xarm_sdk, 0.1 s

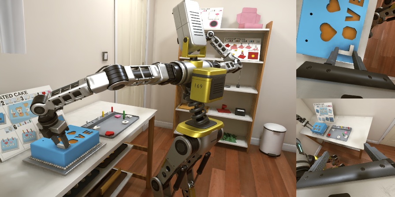R 303 -279 486, 40 67 -62, 83 -55 -5, 110. L 194 678 108, 17 -35 -92, -89 -45 0, 43. Base. Camera -621 931 527, 71 -65 -26, -67 -74 4
right.set_servo_cartesian([302.8, -279.0, 486.1, -175.5, -51.3, 53.2])
right.set_gripper_position(850)
left.set_servo_cartesian([194.3, 678.2, 108.4, 179.8, -22.9, -63.1])
left.set_gripper_position(332)
base.move(0.0, 0.0, 0.0)

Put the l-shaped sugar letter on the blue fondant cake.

left.set_servo_cartesian([193.7, 678.5, 104.9, 179.7, -22.8, -63.1])
left.set_gripper_position(255)
base.move(0.0, -0.1, 0.0)
